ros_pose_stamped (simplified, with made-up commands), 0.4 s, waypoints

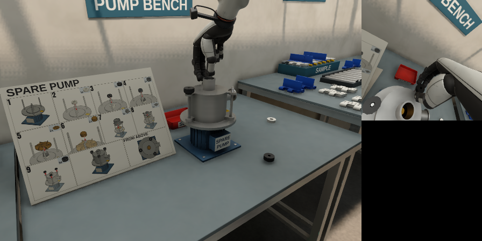R 693 37 227, -2 -1 -100, 87 -49 -1, 24, tips 21 44 176, 33 90 178, 9 90 177, -14 57 87, -30 56 78. Base. Camera 215 708 426, 61 -68 -41, -75 -66 -1
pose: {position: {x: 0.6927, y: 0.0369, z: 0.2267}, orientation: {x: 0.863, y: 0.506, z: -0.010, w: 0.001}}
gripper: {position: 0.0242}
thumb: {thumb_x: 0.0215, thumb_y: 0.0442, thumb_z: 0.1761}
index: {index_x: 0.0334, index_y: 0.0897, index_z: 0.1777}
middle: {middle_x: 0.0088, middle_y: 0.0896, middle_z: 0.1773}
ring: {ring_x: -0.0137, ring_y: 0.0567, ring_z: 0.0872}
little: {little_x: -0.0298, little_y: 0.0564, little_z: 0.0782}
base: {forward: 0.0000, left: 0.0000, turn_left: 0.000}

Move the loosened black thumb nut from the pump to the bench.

pose: {position: {x: 0.6930, y: 0.0366, z: 0.2344}, orientation: {x: 0.805, y: 0.593, z: -0.005, w: -0.001}}
gripper: {position: 0.0088}
thumb: {thumb_x: 0.0225, thumb_y: 0.0595, thumb_z: 0.1721}
index: {index_x: 0.0324, index_y: 0.0807, index_z: 0.1759}
middle: {middle_x: 0.0089, middle_y: 0.0805, middle_z: 0.1745}
ring: {ring_x: -0.0146, ring_y: 0.0583, ring_z: 0.0810}
little: {little_x: -0.0297, little_y: 0.0582, little_z: 0.0735}
base: {forward: -0.0001, left: 0.0002, turn_left: 0.000}
